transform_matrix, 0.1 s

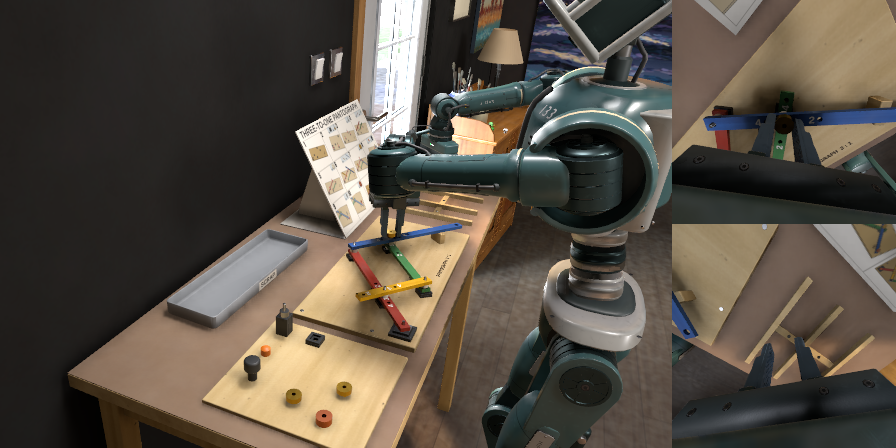R 389 -400 99, 0 0 -100, 76 -65 0, 30. L 422 -112 58, 0 0 -100, -84 -55 0, 24. Base. Camera 101 1058 642, 33 -84 -43, -92 -39 4
right matrix: 0.645 0.764 0.002 0.389 0.764 -0.645 -0.003 -0.400 -0.001 0.004 -1.000 0.099; gripper: 0.030
left matrix: 0.549 -0.836 0.002 0.422 -0.836 -0.549 0.001 -0.112 0.000 -0.002 -1.000 0.058; gripper: 0.024
base: 0.000 0.000 0.000

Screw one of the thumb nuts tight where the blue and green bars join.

left matrix: 0.638 -0.770 0.001 0.422 -0.770 -0.638 -0.004 -0.112 0.003 0.002 -1.000 0.059; gripper: 0.015
